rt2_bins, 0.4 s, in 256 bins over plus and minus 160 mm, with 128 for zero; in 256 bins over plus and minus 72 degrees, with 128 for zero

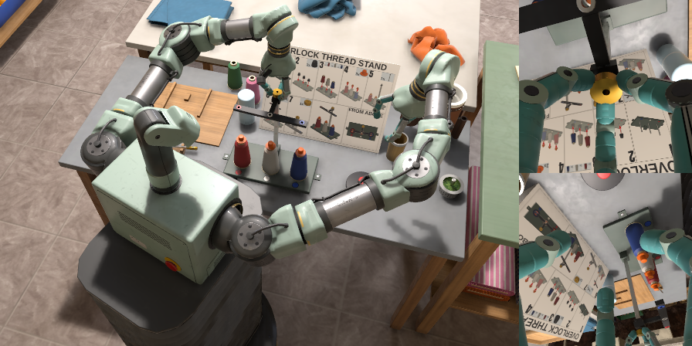R 569 -313 304, -5 29 -96, -78 59 22, 67, tips 0 -41 147, 36 21 147, -36 21 147. L 518 15 299, 0 0 -100, -51 86 0, 21, tips 0 19 146, 17 -9 146, -15 -9 146. Base. Camera -373 -507 1321, 49 32 -81, 54 -84 -1

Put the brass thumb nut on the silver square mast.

0 128 128 128 128 128 128 134 128 128 128 128 128 128 128 128 128 128 128 128 128 128 128 244 128 128 128 129 128 128 128 128 128 128 128 128
